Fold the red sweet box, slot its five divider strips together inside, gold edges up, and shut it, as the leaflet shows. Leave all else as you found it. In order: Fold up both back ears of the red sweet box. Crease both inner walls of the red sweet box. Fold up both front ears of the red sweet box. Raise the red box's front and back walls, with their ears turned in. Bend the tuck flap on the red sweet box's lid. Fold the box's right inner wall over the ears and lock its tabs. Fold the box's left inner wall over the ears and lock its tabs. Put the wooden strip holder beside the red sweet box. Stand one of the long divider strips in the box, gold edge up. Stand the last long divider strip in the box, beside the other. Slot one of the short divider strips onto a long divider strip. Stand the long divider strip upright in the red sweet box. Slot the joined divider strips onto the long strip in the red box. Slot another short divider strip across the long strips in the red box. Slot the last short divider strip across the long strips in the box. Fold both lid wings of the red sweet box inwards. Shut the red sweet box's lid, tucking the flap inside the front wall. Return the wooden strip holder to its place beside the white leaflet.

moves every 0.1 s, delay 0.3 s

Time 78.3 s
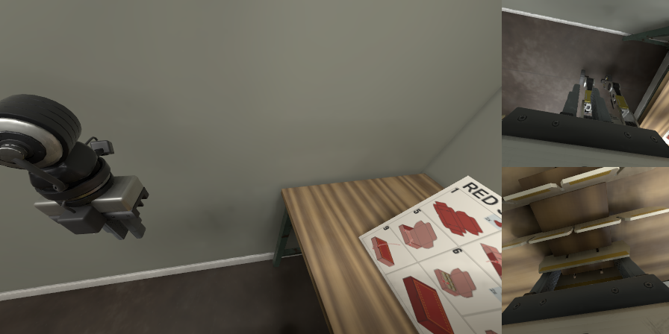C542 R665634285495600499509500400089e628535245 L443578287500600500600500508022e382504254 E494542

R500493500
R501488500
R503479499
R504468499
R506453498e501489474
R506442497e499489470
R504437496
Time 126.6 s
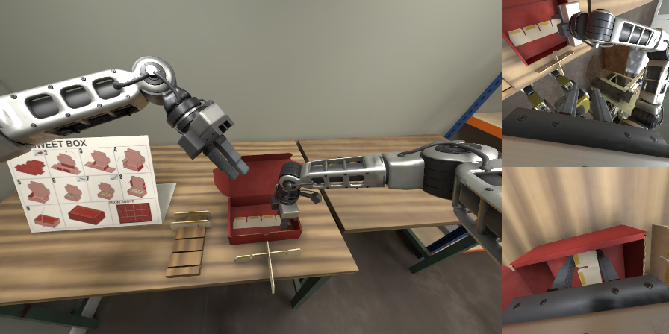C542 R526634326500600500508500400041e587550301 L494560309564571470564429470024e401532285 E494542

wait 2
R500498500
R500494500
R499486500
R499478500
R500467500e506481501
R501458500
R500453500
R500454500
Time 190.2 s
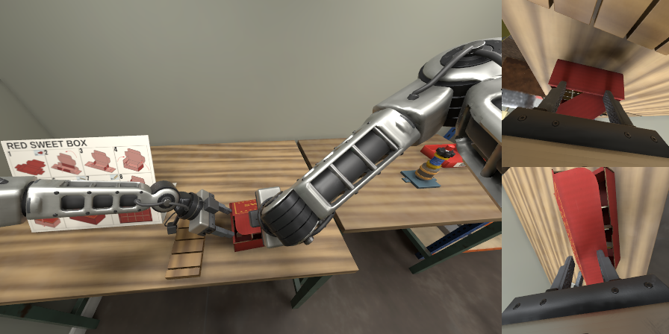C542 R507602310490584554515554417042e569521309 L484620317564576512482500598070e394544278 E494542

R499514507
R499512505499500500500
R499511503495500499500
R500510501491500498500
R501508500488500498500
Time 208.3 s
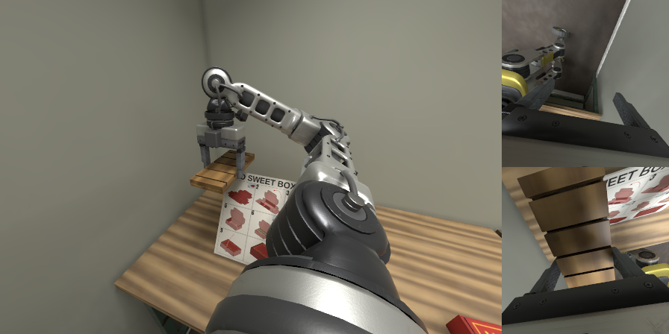C529 R481559349498600495593500462089e547537347 L412572176508597525405500530110e448538106 E431529

R507493528
R509494536
R511495543
R511498541
R509502532
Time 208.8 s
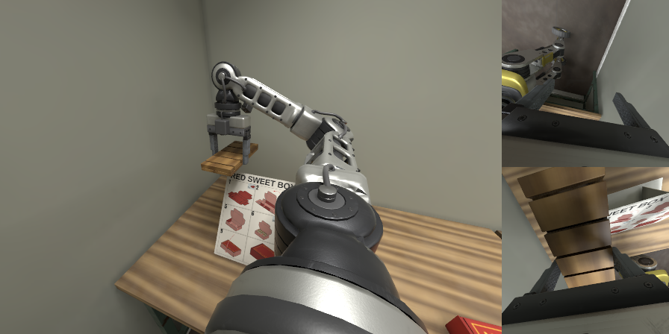C529 R485556364498600495593499462089e547534347 L412573176508597525405500530110e448539106 E431529

R507503526
R507503525
R508504525501500500500e492504502
R510510528
R513517532e491511504
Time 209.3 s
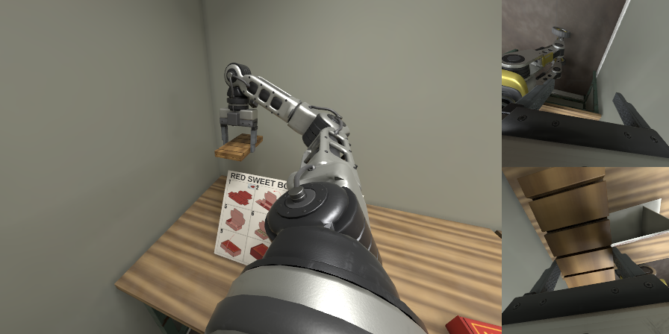C529 R490557383498600494593499462089e544533348 L412573176508597525405500530110e448539106 E431529

R515523534
R518534532e500502500
R521544528e510470493
R522547521e509465493 Le500497500
R522551517
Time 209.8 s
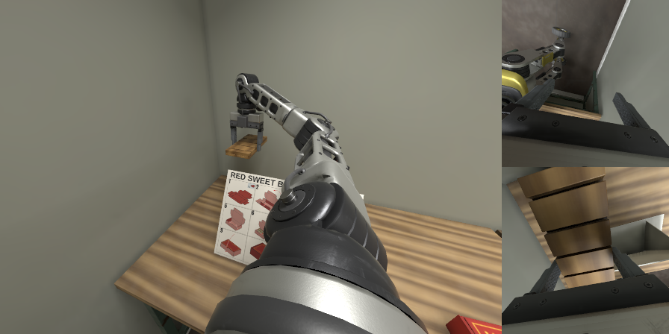C529 R497566400498600494593500462089e540536349 L412572176508597525405500530110e448539106 E431529

R524558514
R525558504501501500500
R522552497
R519543494
R513529495
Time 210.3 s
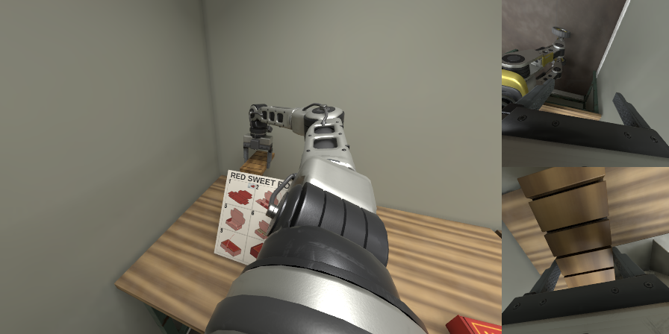C529 R509592408498600495593500462089e544528347 L412572176508597525405500530110e448539106 E431529

R506514497
hold
hold
hold
hold
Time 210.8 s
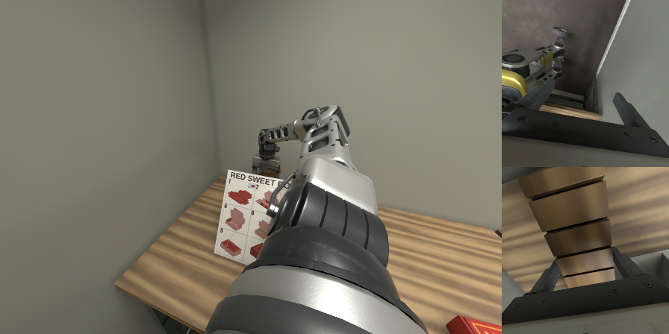C529 R516610406498600495592500462089e544528347 L412572176508597525405500530110e448539106 E431529

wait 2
R501498500
hold
R500499500
hold
R500500499
R505510497
R510524495
R514536492
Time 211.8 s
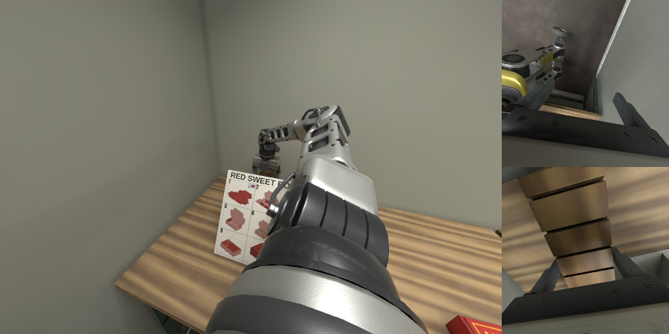C529 R516609406498600495592500462089e544528347 L412572176508597525405500530110e448539106 E431529

R517542489
R517541488
R515536489
R510526493
R504518497
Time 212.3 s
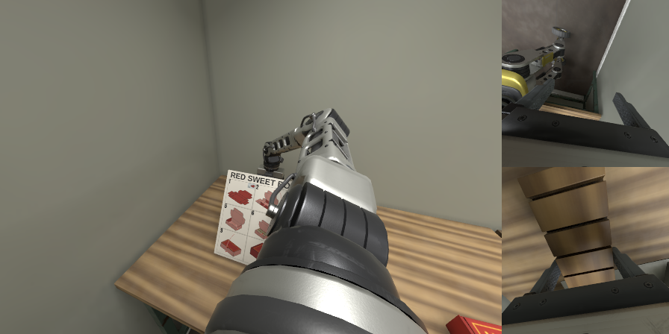C529 R523627402498600495592500462089e544532348 L412572176508597525405500530110e448539106 E431529

R501511500
R500508500
R500505500
R500503500
R500501500
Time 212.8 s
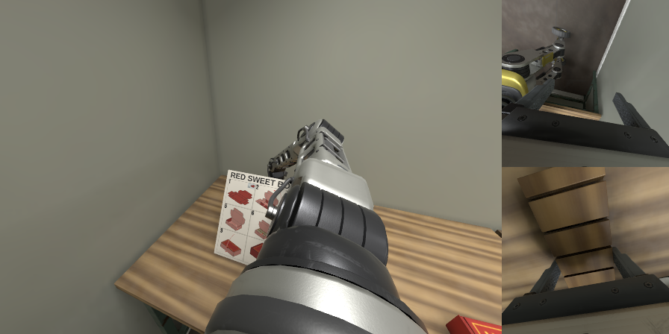C529 R526638399498600495592500462089e543538348 L412572176508597525405500530110e448539106 E431529

R500500500
hold
hold
R500500500500500500520
hold
hold
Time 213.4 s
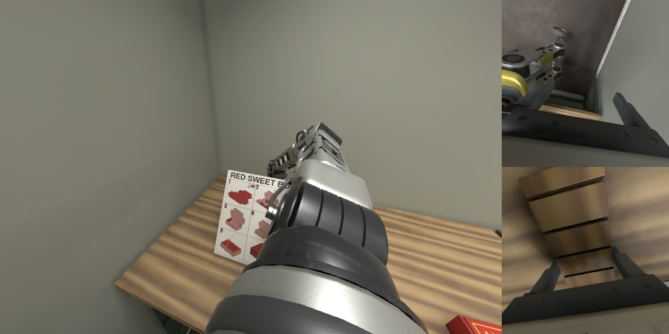C529 R526640399498600495592500462089e542539348 L412572176508597525405500530110e448539106 E431529

hold
hold
R500495500
R500488500
R500479501
R500471501
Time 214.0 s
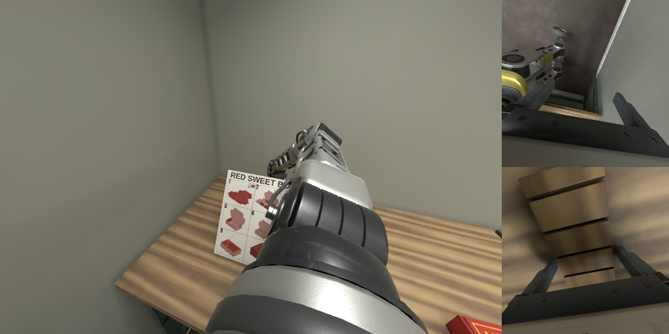C529 R526640399498600495592500462109e543538348 L412572176508597525405500530110e448539106 E431529

R501463502
R501459502
R497462499
R493469496
R495481496
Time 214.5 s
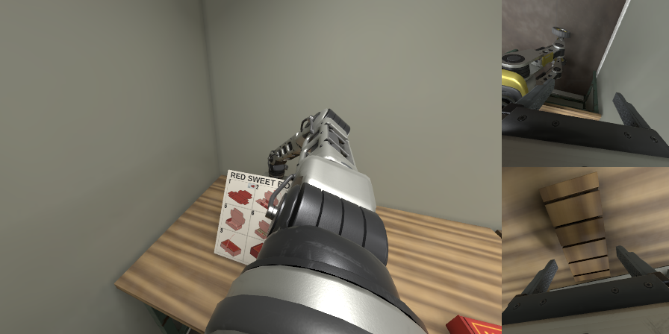C529 R527625400498600495592500462109e545526346 L412572176508597525405500530110e448539106 E431529

hold
R500500500
hold
hold
hold
